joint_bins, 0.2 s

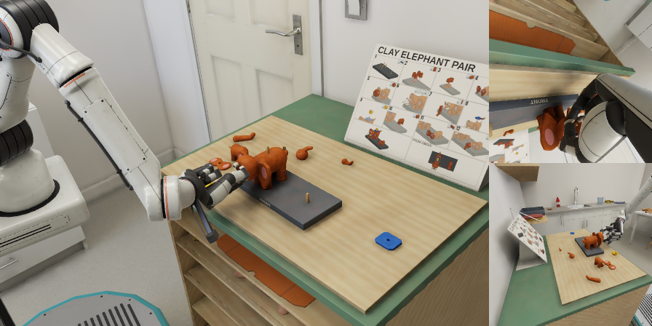R joints 60 35 114 45 85 60, 542 -294 97, 99 16 -1, -13 70 -71, 0, tips 25 52 155, 26 80 157, 9 64 89, -14 61 79, -31 59 72. Torso joints 486. Base. Camera 111 -1172 730, 38 77 -52, 86 -50 -11

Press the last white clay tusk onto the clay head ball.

130 127 129 126 129 127 2 128 127 128 128 129 128 128 128 128 128 128 128 128 128 128 128 128 128 128
